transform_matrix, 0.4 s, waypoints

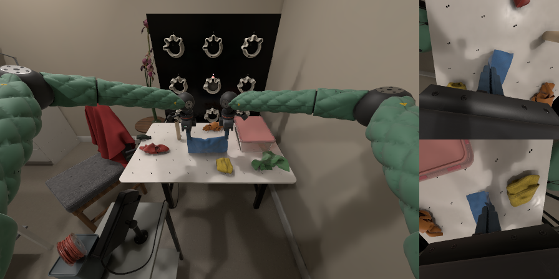R 846 -66 143, 0 0 -100, -100 -3 0, 2. L 838 144 140, 0 0 -100, 100 4 0, 2. Base. Head 2 36. Camera 154 4 636, 80 3 -60, 4 -100 0
right matrix: 0.034 -0.999 0.000 0.846 -0.999 -0.034 -0.001 -0.066 0.001 0.000 -1.000 0.143; gripper: 0.002
left matrix: -0.037 0.999 -0.003 0.838 0.999 0.037 -0.005 0.144 -0.004 -0.003 -1.000 0.140; gripper: 0.002
base: 0.000 0.000 0.000
head: 0.035 0.630

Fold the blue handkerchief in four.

right matrix: 0.049 -0.999 -0.003 0.818 -0.999 -0.049 -0.002 -0.067 0.002 0.003 -1.000 0.105; gripper: 0.000
left matrix: -0.035 0.999 0.003 0.810 0.999 0.035 -0.005 0.143 -0.005 0.003 -1.000 0.101; gripper: 0.003
head: 0.022 0.614
